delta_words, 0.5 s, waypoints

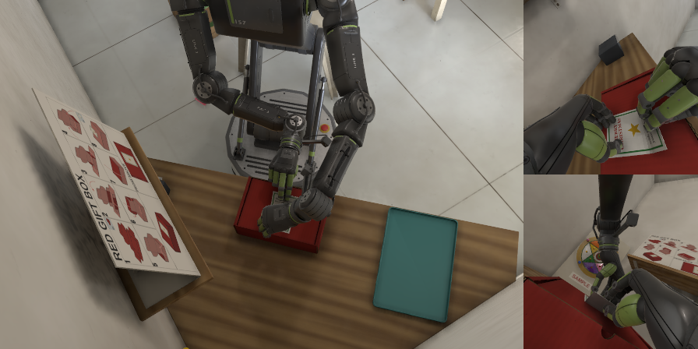R -63 1374 538, -20 52 -83, -12 -85 -51, 0, tips 15 41 124, 24 53 125, 6 52 125, -10 42 58, -21 40 53. L -85 1381 465, -1 100 4, 100 1 0, 29, tips 15 -25 124, 21 -69 126, 4 -68 125, -12 -70 122, -27 -72 109. Base. Camera 2315, -9 91 40, 100 9 0

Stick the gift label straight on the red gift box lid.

R left 2 up 3 near 11 tipaway 21 tipright 5 open 10t500490500i500509500m500509500r500499501l500499501 L right 2 down 10 away 1 tipaway 1 tipright 1 open 5t500500500i500500499m500491504l500500500 B500500500
